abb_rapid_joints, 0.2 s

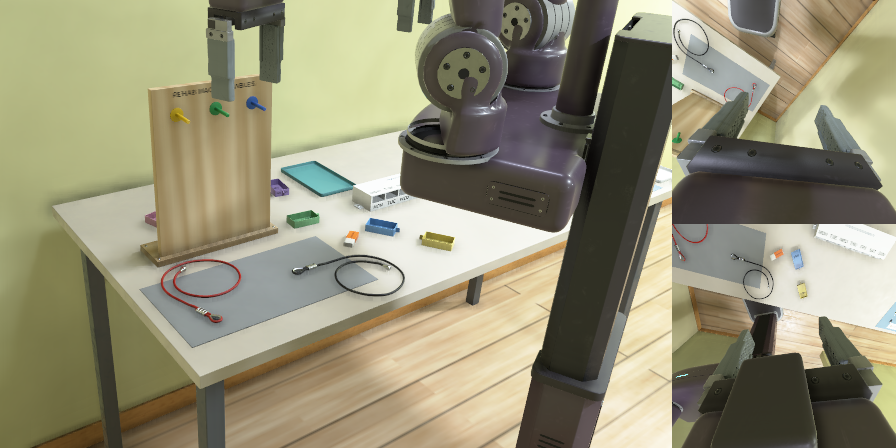R joints 20 -3 4 128 0 51 -20, 305 -279 507, 0 0 -100, 0 -100 0, 94. L joints 25 2 -6 132 0 52 -25, 300 298 515, 0 0 -100, 0 100 0, 94. Torso joints 937. Base. Camera -197 1020 760, 40 -80 -45, -88 -47 6
T_ROB_R: MoveAbsJ [20.2,-3.0,3.8,128.3,0.0,50.9,-20.2], vmax, fine, tool0;
T_ROB_R: g_MoveTo 94.0;
T_ROB_L: MoveAbsJ [24.6,1.8,-6.2,132.3,0.0,52.1,-24.6], vmax, fine, tool0;
T_ROB_L: g_MoveTo 94.0;
Set_torso [937.0];
Set_base [0.0,0.0,0.0];

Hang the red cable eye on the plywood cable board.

T_ROB_R: MoveAbsJ [20.2,-2.9,3.8,128.3,0.0,50.9,-20.2], vmax, fine, tool0;
T_ROB_L: MoveAbsJ [24.5,1.8,-6.2,132.3,0.0,52.1,-24.5], vmax, fine, tool0;
Set_base [-0.1,0.1,0.0];
